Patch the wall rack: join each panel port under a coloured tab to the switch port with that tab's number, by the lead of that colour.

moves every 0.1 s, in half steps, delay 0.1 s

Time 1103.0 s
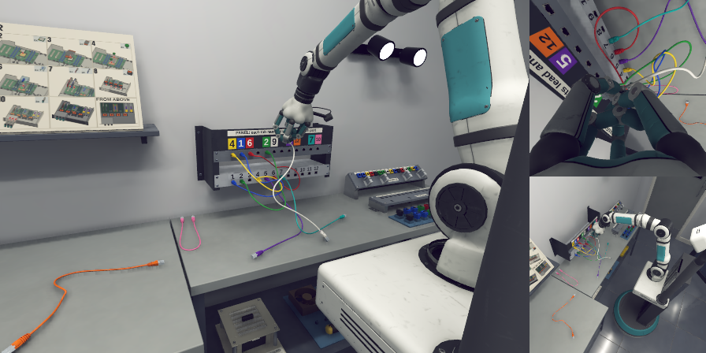C516 R520537482474589538419502441006t500492642i486505615m505508638r492513641l520508590e573452368

R494532516
R493526519501500502500
R493524519
R494520516
R496516515
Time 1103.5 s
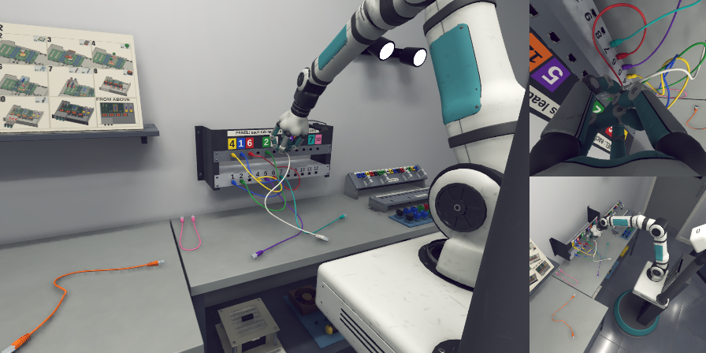C516 R518546487472587540419501442006t500492642i486505615m505508638r492513640l520508590e571455374

R495510513
R498506511
R498502508
R501500504
hold
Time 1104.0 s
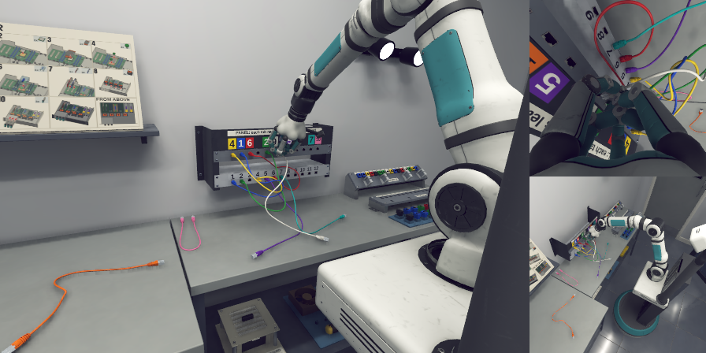C516 R516549491472587540419501442006t500492642i486505615m505508638r492513640l520508590e569457378

R502498499
hold
hold
hold
R501498502504502495500
